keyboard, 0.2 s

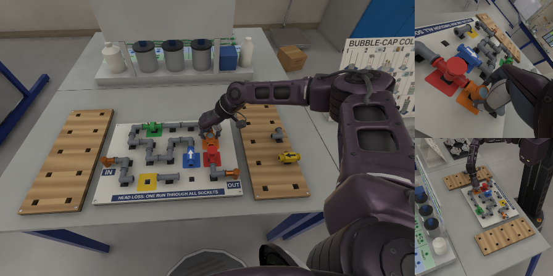R 7 523 404, 5 100 1, -100 5 -5, 19, tips 13 16 105, 13 57 105, 5 37 58, -9 35 52, -18 34 47. Base. Head -18 53. Camera 557, 0 79 61, 100 0 0

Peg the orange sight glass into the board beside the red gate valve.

> f2 x15
